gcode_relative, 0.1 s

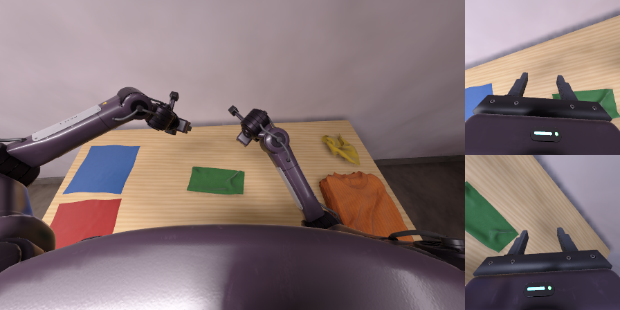R 541 -61 1079, 50 -1 -87, 68 -62 39, 60. L 592 227 1080, 58 0 -82, -28 -94 -19, 60. Base. Head 0 58. Camera 124 7 1594, 53 0 -85, 0 -100 0

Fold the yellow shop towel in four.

M100 (base) 7.5 -21.8 -1.7
